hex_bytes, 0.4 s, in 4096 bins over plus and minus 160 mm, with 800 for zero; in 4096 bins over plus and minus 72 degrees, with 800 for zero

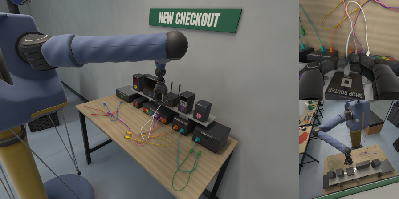R 130 582 1086, 13 99 -2, -73 11 68, 0, tips 0 -14 159, 15 5 160, -15 13 161. Base. Camera 787, 3 45 89, 100 -6 0

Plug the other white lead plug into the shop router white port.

7B77FC7DD81B7FF7E0FFF800800800800800800800800800801801802
